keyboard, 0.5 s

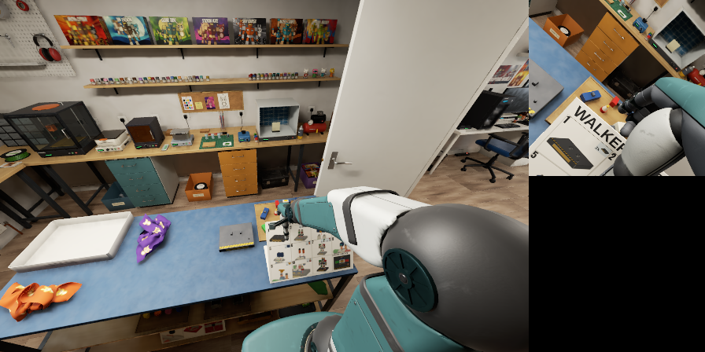R 74 586 436, -1 100 0, -16 0 99, 86, tips 15 -12 123, 18 106 124, 4 72 118. Base. Head -9 38. Camera 1708, 0 62 79, 100 0 0

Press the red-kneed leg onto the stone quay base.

> x14 middle 1 -6 -22
